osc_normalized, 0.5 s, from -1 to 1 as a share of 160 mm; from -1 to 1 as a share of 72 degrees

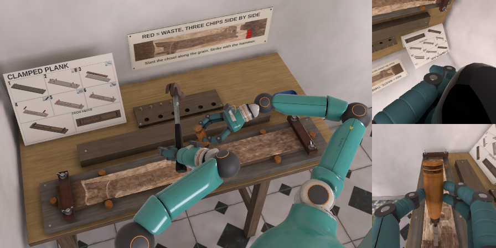R 522 -246 200, 51 77 -38, 83 -55 1, 24, tips 0 -20 145, 12 21 146, -12 20 146. L 507 -26 354, 88 1 -47, 27 79 54, 0, tips 0 2 139, 12 34 63, -12 32 62. Base. Camera -7 528 1376, 40 -50 -77, -78 -62 0

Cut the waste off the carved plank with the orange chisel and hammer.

[0.003, -0.007, -0.001, 0.007, -0.001, 0.000, 0.86, 0.000, 0.000, 0.000, 0.000, 0.000, 0.000, 0.000, 0.000, 0.000, -0.123, -0.165, -0.666, 0.201, 0.147, -0.074, 1.00, 0.000, 0.000, 0.000, 0.000, 0.000, 0.000, 0.000, 0.012, 0.000, 0.000, 0.000, 0.000]
